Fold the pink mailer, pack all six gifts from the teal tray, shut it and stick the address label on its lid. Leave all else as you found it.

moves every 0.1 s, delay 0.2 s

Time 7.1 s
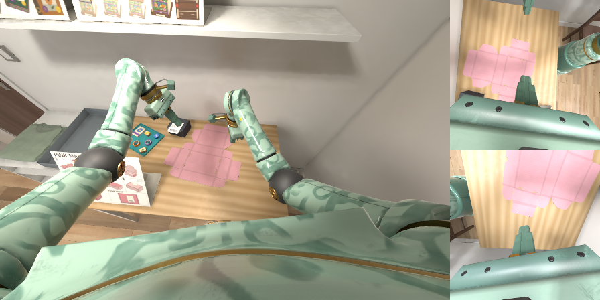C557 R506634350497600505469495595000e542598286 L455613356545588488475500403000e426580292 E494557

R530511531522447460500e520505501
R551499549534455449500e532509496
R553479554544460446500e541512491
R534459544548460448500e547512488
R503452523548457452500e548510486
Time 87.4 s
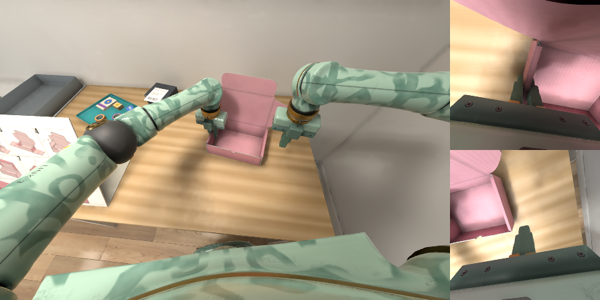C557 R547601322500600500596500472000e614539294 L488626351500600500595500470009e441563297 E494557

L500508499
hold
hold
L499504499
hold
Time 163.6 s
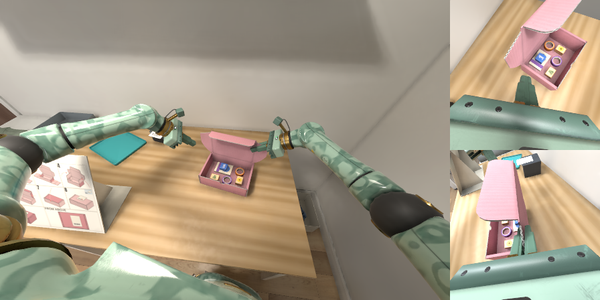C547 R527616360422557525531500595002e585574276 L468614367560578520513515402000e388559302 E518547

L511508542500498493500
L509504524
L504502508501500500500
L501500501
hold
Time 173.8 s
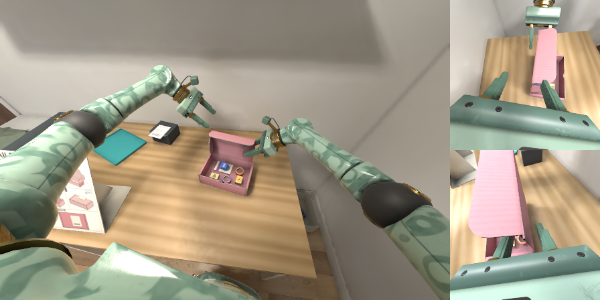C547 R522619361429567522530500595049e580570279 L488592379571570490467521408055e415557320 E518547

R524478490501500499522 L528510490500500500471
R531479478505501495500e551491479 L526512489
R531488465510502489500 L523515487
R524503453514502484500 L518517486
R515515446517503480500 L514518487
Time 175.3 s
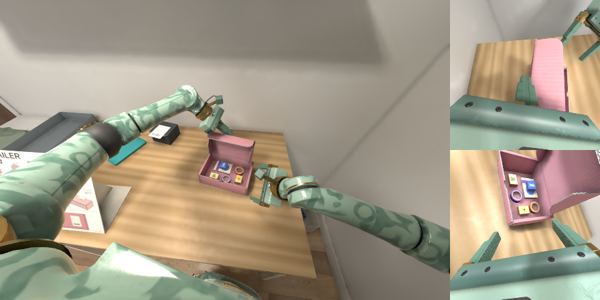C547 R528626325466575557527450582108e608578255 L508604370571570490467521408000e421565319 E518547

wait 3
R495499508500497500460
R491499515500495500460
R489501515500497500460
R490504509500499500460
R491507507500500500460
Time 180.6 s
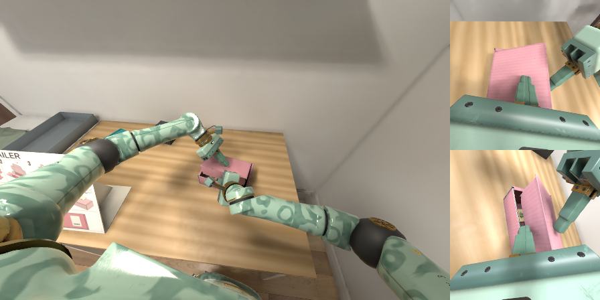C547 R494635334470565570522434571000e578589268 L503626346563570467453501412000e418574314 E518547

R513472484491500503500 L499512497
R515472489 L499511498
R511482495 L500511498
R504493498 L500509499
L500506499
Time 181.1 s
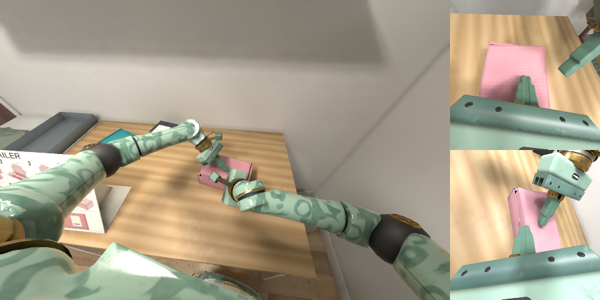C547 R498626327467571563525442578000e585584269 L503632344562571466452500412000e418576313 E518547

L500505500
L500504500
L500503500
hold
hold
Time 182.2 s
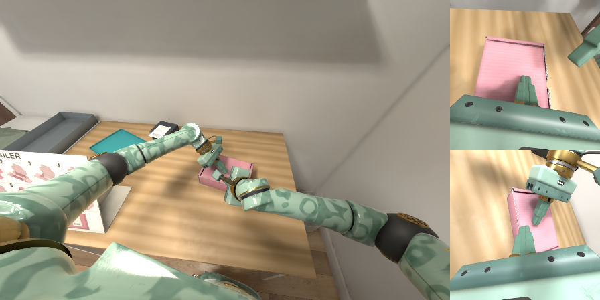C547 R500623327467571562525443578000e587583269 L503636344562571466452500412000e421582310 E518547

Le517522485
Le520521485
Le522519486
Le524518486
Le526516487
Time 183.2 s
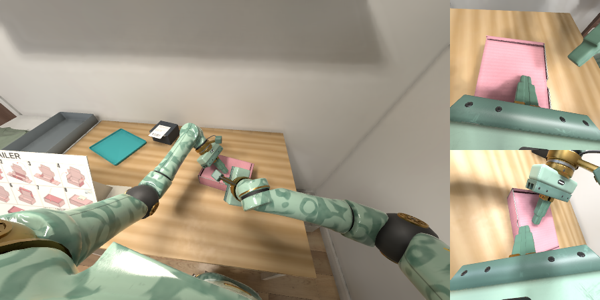C547 R500623326467571562525443578000e587583269 L502636344562570466452500412000e441601296 E518547

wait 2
R509494499499503501500 L500500500501500500526
R519489498498506502500 L500499500
R524489503495513503500 L500498500500500500500
R525493508491520505500 L501496500
R524496512489524506500 L500494500
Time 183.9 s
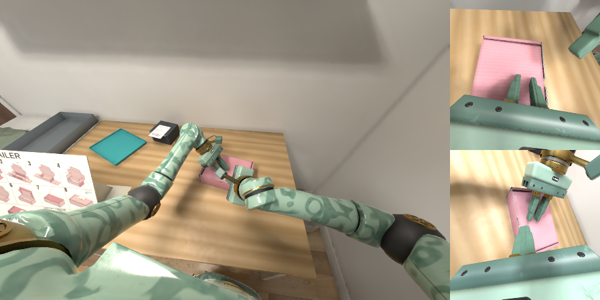C547 R504621326469571563529444578000e590582268 L503636344562571466452500412026e442602295 E518547

R522498512489525506500 L499490500501500500500
R521499512490525506500 L495482505503498501500
R521499512490525505500e492497506 L490474514508494503500e491498502
R521498512489525505500e492495508 L480471528515488506500e489499500
R521498512489525506500e492495508 L470474541522483509500e488501498
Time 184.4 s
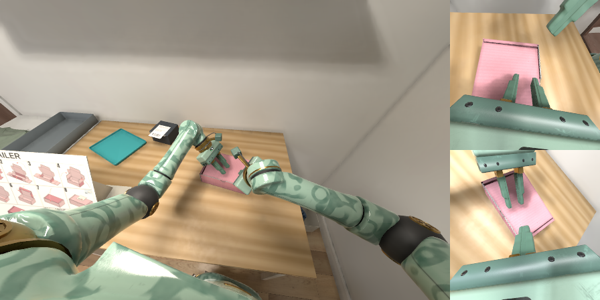C547 R515619331484579559560460569000e588583267 L502633345562571467453501412026e440601296 E518547

R521499511489526506500 L464480550527480510500e490503495
R520498511490525506500 L461486553529479511500e493505492
R520497511490525506500 L459492554529478511500
R520498510489525506500 L457496555530477511500
R520498510489525506500 L457498554531477512500
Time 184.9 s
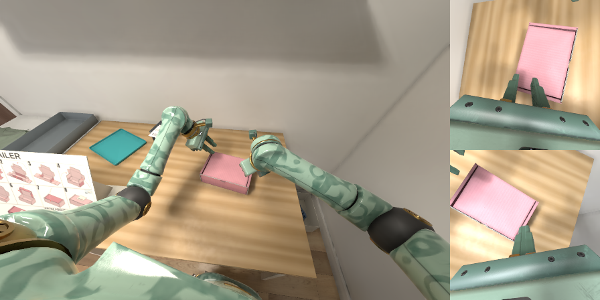C547 R526618337500589546590480540000e584580271 L489620364555583510475528407026e435602295 E518547

R519498511489525506500 L456499554531477512500
R519498510490525506500 L455498553531477512500
R519498510490525506500 L455498550531477512500
R518497510489525506500 L460497543528480510500
R518497510489525506500 L469498534522484509500
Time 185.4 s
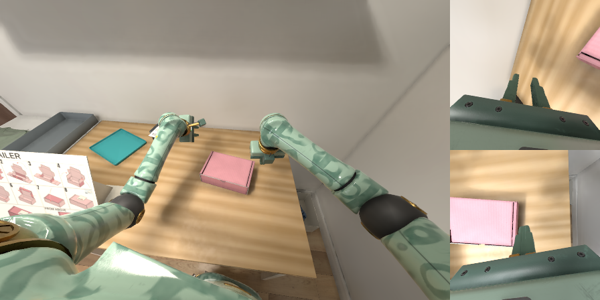C547 R537617344506597523600495493000e581575276 L464619395517566573501574432026e431604290 E518547

R518497510490525506500 L482499519513491506500
R517497510491523506500 L495500506506496502500
R510497506494515504500 L500500500502499500500
hold
hold
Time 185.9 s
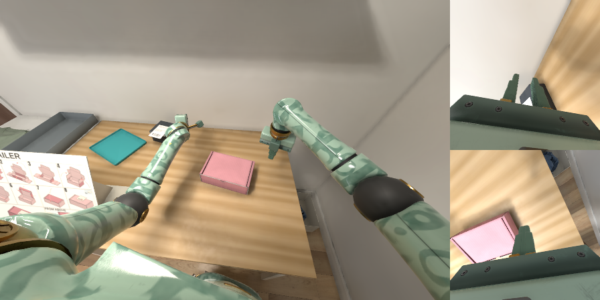C547 R547616349501600502587500451000e575567281 L451618410491541591504591460026e434604291 E518547

hold
B500500502
B500501511
R500500499 B500502527
B499503544
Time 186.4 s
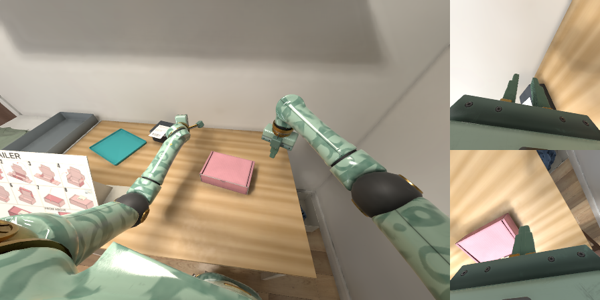C547 R547616350499600500584501446000e574566282 L451618410491540591504592460026e434604291 E518547

B499504556
B499504561
B499504558
B499504547
B500503530
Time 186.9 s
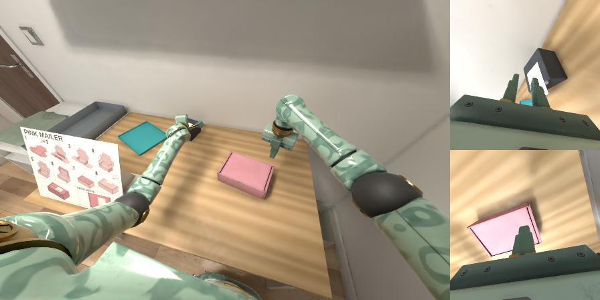C547 R547616350500600500584500446000e575566282 L451618410491540591504592460026e434604291 E518547

L501499499
hold
hold
hold
hold
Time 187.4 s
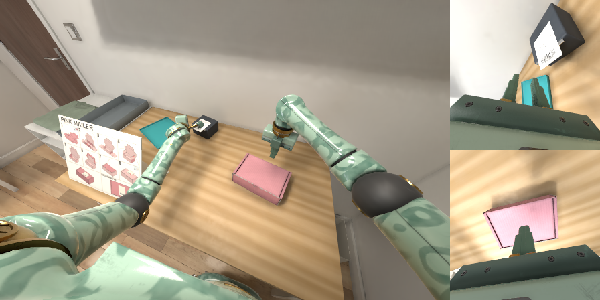C547 R548616350500600500584500446000e574566282 L451618410491540591504592460026e434604291 E518547

hold
hold
L503512500505499501500
L506525501510499501500
L509530502511499501500
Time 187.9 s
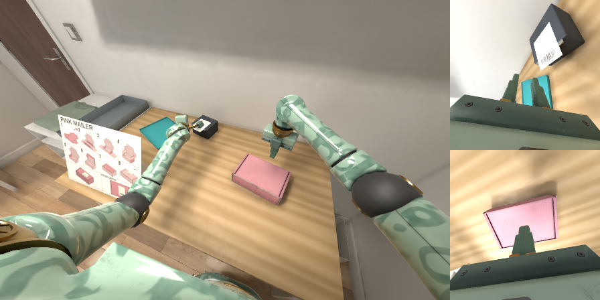C547 R547616350500600500584500446000e575566282 L451618410491540591504592460026e434604291 E518547

L509527502510499501500
L511524504509500501500e522498504
L514519509506500501500e517490514
L514511515e514484522
L514505517501500500500
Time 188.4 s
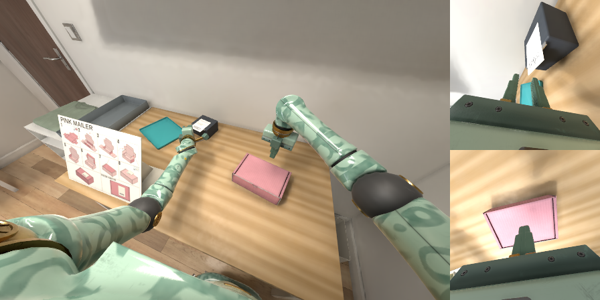C547 R547616350500600500584500446000e575566282 L455631412489524596503597476026e444605289 E518547

L510501514
hold
hold
L500500500
hold
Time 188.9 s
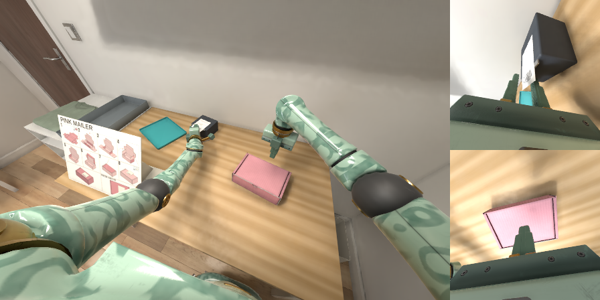C547 R547616350500600500584500446000e574566282 L461634419489521597502598480026e449598299 E518547

hold
R505499502500500500530 L499499499500500500474
R509499504
R508499504
hold
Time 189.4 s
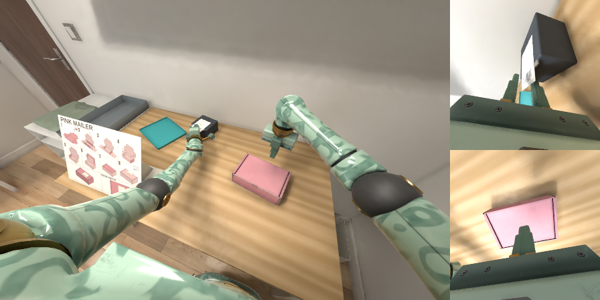C547 R548616350500600500584500446000e575566282 L461634419489521597502598479023e449598300 E518547

L500500500e495498503
L501500500e489497505
Le487496506
Le487495506
Le487494507
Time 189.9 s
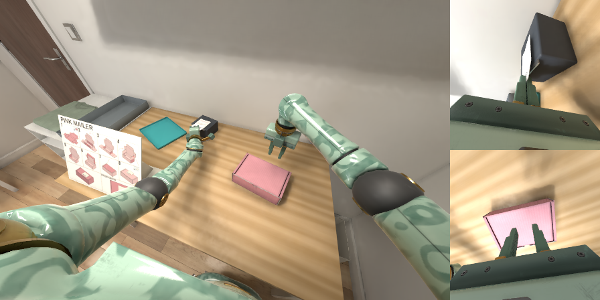C547 R550616351500600500584500446030e574565283 L461634419489521597502598479000e447597300 E518547

L500501499e488493507
Le489492508
Le490491508
R500500499 Le491491509
Le492490509
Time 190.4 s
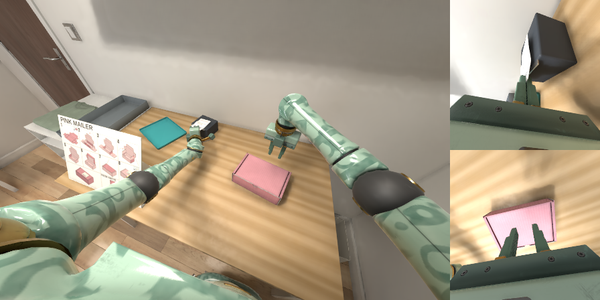C547 R550616351500600500584500446030e575565283 L461634419488520597502598480000e441594304 E518547

L500502500e493489509
Le495489509
Le496488509
L500502500e497487509
L500499499e494488508
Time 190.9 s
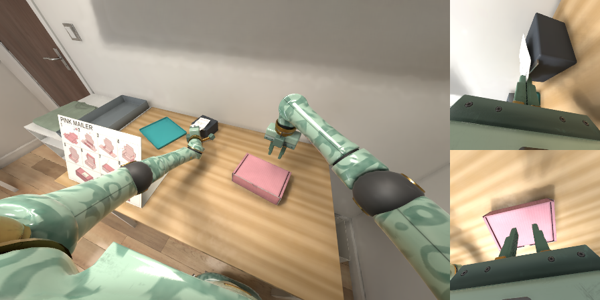C547 R550616351500600500584500446030e575565283 L461634419488520597502598481000e437589309 E518547

L499491497
L497480495
L496472493
L500471487
L513476476
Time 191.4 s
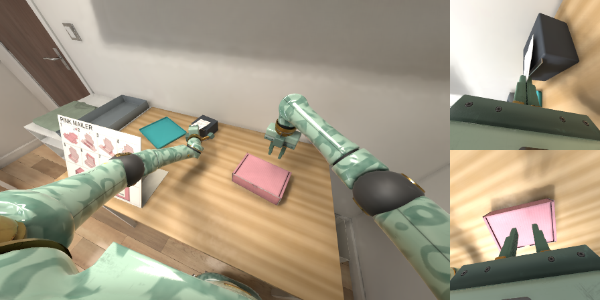C547 R550616351499600500584500446030e575565282 L460631418489520597502598480000e430584311 E518547

L527483467
L539492461500500500500
L545497458e512515492
L548500457
L548500457
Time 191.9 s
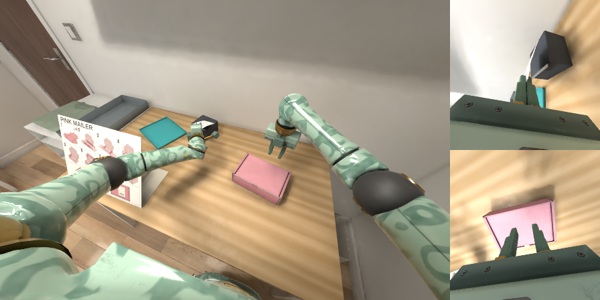C547 R550616351500600500584500446030e575565283 L469620404489521597502598479000e421585308 E518547

L548500457
L547500457e530519487
L546501458
L546501458
L546501457
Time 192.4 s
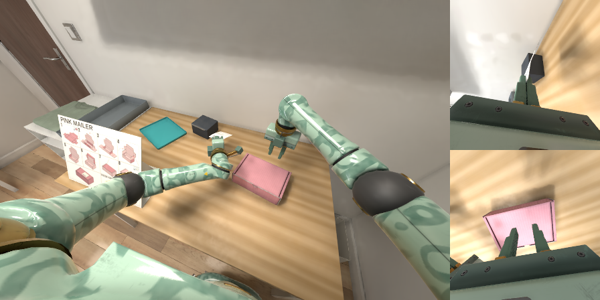C547 R550616351500600500584500446030e575565283 L493621381489521597502598479000e433595302 E518547

L546500457e539513481
L546501457e540510480
L546501458e541508478
L546501457e543506475
L545500458e543502474
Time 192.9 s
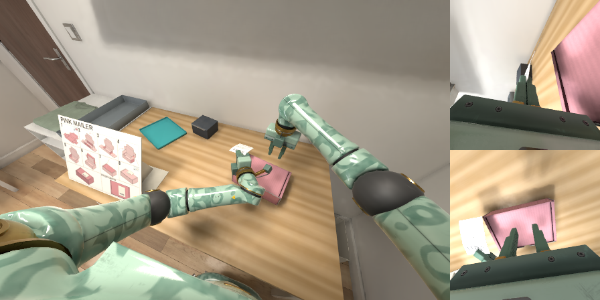C547 R550616351500600500584500446030e575565283 L517621359489521597502598479000e452603292 E518547

L544501459e542497476
L536501466e535494481
L520500481
hold
hold
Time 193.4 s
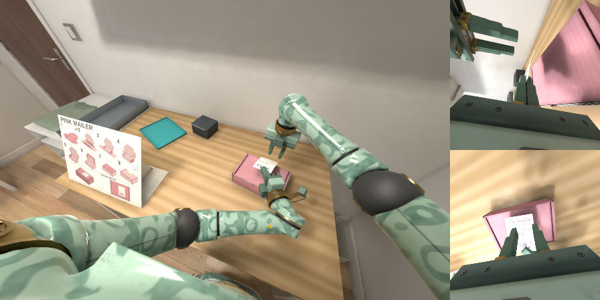C547 R550616351500600500584500446030e574565283 L540622338488521597502598479000e474603279 E518547

L499500500
R500503499 L500503499
R499512499 L499510498500498500500
R499522499 L498515497500497500500e506498498
R499529498 L498516498e505497501
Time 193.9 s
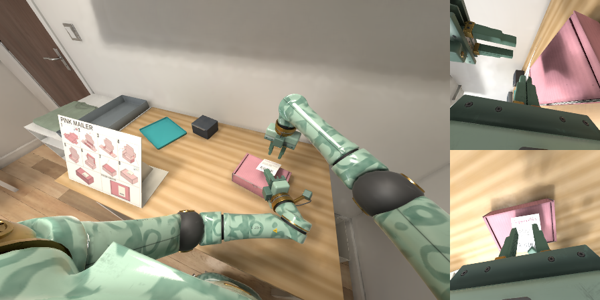C547 R550616351500600500584500446030e575566282 L541622337489521597502598479000e475603278 E518547

R499532498 L499515498e503498501
R499531499 L499514497e502499500
R500525499 L498512497e501499500
R500517499 L498510498e501499501
R499510500 L499507498e501499501
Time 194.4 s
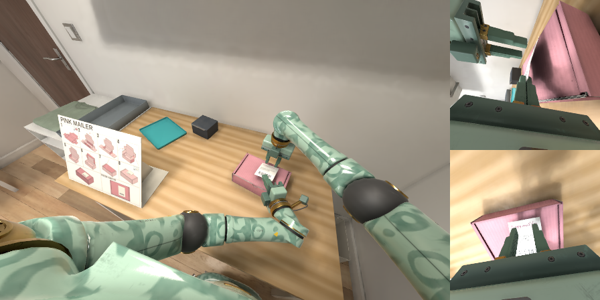C547 R550630350499600500584500446030e571571281 L541630335486521597503598479000e477602278 E518547

R500507500
R500505500
R500505500
R500507500
hold
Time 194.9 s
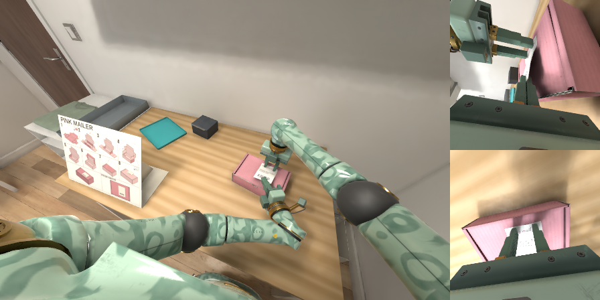C547 R550637351499600500584501446030e569572281 L540633335486521597503598480000e478602278 E518547

hold
L499498498500500499514
L498497497500500499510
L496497492
R500503499500500500500 L493497489
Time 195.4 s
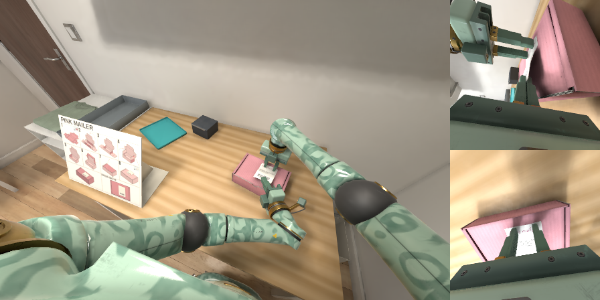C547 R550637351500600500584500446030e568572282 L540633335486520597502598480000e478602279 E518547

R499496498 L492498487
R498489495 L490498488500501500500
R493490489 L485497497500510500500
R490498483 L480497507500519500500
R492505488 L477498513500524500500e437494543
